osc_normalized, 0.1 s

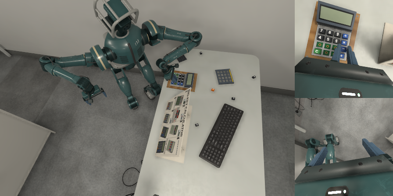R 277 -365 186, 0 0 -100, 0 -100 0, 110. L 374 224 60, 36 38 -85, 72 -69 0, 19. Base. Camera 942 -200 1134, -45 13 -88, 48 87 -12

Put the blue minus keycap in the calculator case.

[0.000, 0.000, 0.000, 0.000, 0.000, 0.000, -1.00, -0.001, -0.003, -0.025, 0.000, 0.000, 0.000, 0.70, 0.000, 0.000, 0.000]
